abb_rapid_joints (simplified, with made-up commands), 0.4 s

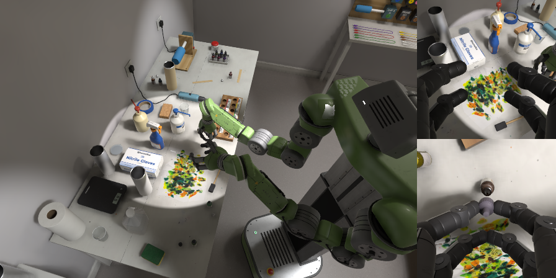R joints 52 0 59 45 133 130 -46, 373 -565 122, 1 0 -100, -61 79 0, 11, tips 19 -13 146, 18 14 145, -18 6 143, -18 -5 143. L joints -45 -1 86 45 40 -92 105, 486 -280 435, 41 -70 -58, -87 -50 0, 44, tips 18 30 147, 18 -30 147, -18 -30 147, -18 30 146. Torso joints 736. Base. Camera 611 261 1328, -16 -55 -82, -96 27 1
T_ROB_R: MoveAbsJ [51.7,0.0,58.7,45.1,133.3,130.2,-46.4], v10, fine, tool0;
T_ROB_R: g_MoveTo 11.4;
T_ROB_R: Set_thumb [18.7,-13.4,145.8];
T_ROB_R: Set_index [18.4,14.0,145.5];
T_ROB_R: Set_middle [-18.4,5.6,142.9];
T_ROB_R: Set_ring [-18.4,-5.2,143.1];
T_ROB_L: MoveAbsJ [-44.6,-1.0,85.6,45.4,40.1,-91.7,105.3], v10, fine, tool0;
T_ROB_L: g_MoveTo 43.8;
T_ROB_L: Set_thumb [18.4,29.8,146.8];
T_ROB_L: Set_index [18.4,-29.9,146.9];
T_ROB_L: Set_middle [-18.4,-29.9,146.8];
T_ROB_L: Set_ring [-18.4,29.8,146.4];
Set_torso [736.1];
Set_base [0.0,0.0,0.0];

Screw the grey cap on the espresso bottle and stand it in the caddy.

T_ROB_R: MoveAbsJ [51.1,-10.2,57.0,59.2,139.5,118.2,-38.5], v150, fine, tool0;
T_ROB_R: g_MoveTo 0.0;
T_ROB_R: Set_thumb [18.6,1.6,138.7];
T_ROB_R: Set_index [19.4,-7.1,136.5];
T_ROB_R: Set_middle [-18.4,-7.4,135.9];
T_ROB_R: Set_ring [-18.4,7.9,136.1];
T_ROB_L: MoveAbsJ [-44.6,-1.2,85.7,45.5,40.2,-91.7,105.3], v10, fine, tool0;
T_ROB_L: g_MoveTo 43.5;
T_ROB_L: Set_thumb [18.4,29.6,146.8];
T_ROB_L: Set_index [18.4,-29.3,147.0];
T_ROB_L: Set_middle [-18.4,-29.9,146.3];
T_ROB_L: Set_ring [-18.4,29.9,146.3];
